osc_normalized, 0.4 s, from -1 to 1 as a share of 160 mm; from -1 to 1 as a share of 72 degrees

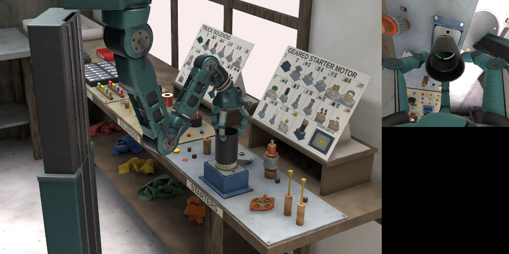R 353 214 195, 0 -1 -100, -97 -25 0, 68, tips 0 -42 152, 36 21 150, -38 22 152. Base. Camera 340 -1473 951, -6 91 -40, 100 6 0

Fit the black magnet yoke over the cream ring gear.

[0.000, -0.003, -0.111, 0.000, 0.000, 0.000, 0.28, 0.000, 0.000, 0.000, 0.000, 0.000, 0.000, -0.006, 0.000, 0.000, 0.000, 0.000, 0.000]
